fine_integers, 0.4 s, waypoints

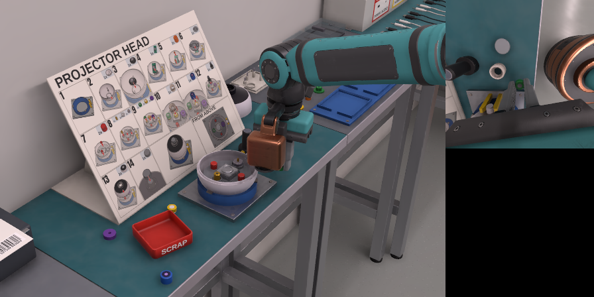R 609 -64 37, 0 0 -100, -94 -35 0, 18. Camera -72 837 803, 57 -61 -55, -73 -69 1
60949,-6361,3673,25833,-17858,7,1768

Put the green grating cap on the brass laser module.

62299,-1060,9967,24729,-19344,-1,0
